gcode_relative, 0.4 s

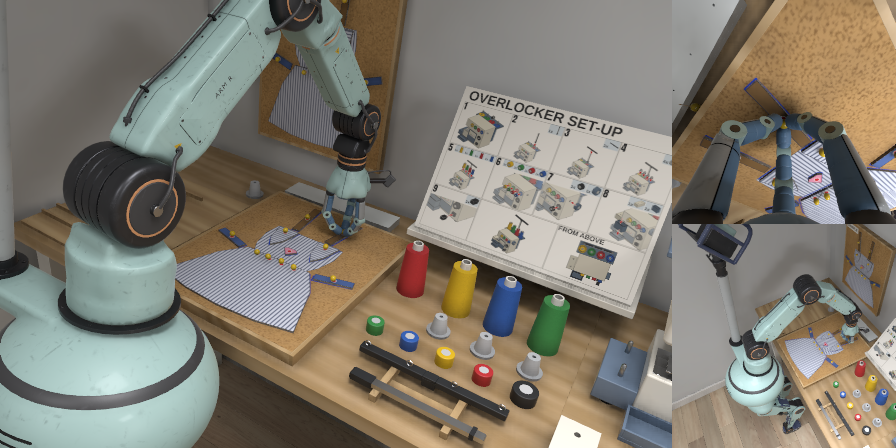R 495 -72 20, -1 0 -100, -98 -22 1, 6, tips 0 -11 146, 9 5 146, -10 5 146. Base. Camera -525 -574 668, 78 40 -49, 50 -86 9

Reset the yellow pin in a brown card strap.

G91 G1 X0.0 Y0.1 Z24.0 A0.0 B0.0 C0.0 S0.0
